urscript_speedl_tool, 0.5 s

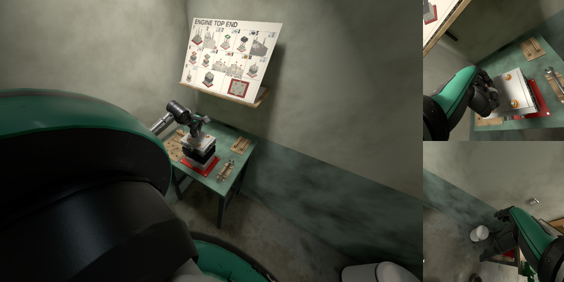R 579 147 -105, 0 100 0, 68 0 73, 96, tips 15 -12 123, 21 106 124, 4 106 125, -13 107 122, -28 104 102. L -71 471 518, -1 100 0, -35 0 -94, 0, tips 18 -35 106, 19 -56 108, 7 -44 65, -10 -41 58, -21 -40 52. Base. Head 43 45. Camera 680, 0 71 71, 100 0 0

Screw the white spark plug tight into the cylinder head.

speedl(in_tool([0.000, 0.000, 0.000, 0.00, 0.00, 0.00]), a=5) # right
rq_move(0) # right
set_thumb([0.000, 0.000, 0.000]) # right
set_index([0.000, 0.000, 0.000]) # right
set_middle([0.000, 0.000, 0.000]) # right
set_ring([0.000, 0.000, 0.000]) # right
set_little([0.000, 0.000, 0.000]) # right
speedl(in_tool([0.006, -0.004, 0.000, 0.01, 0.01, 1.90]), a=5) # left
rq_move(254) # left
set_thumb([0.000, 0.000, 0.000]) # left
set_index([0.000, 0.000, 0.000]) # left
set_middle([0.000, -0.001, -0.002]) # left
set_ring([-0.001, -0.002, -0.003]) # left
set_little([0.000, 0.000, 0.000]) # left
set_base([0.000, 0.000, 0.000])
set_head([0.00, 0.00])
